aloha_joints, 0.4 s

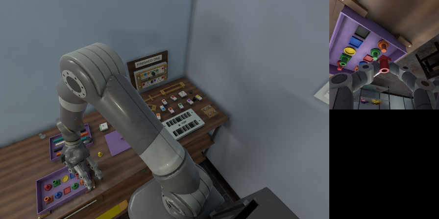R joints -19 37 12 111 17 49 139, 425 338 97, -29 35 -89, -83 -55 5, 14, tips 0 -19 176, 30 110 168, 0 18 179, -30 111 167. Torso joints 818. Base. Camera 4 114 843, 54 -36 -76, -55 -83 0
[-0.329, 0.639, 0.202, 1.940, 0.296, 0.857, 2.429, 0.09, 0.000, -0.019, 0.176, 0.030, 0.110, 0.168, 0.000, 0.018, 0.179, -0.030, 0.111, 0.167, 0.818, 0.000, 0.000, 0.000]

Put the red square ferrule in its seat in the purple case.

[-0.453, 0.719, 0.215, 1.850, 0.370, 0.757, 2.608, 0.00, 0.000, -0.016, 0.174, 0.030, 0.110, 0.168, 0.000, 0.011, 0.176, -0.030, 0.111, 0.168, 0.817, 0.000, 0.000, 0.000]
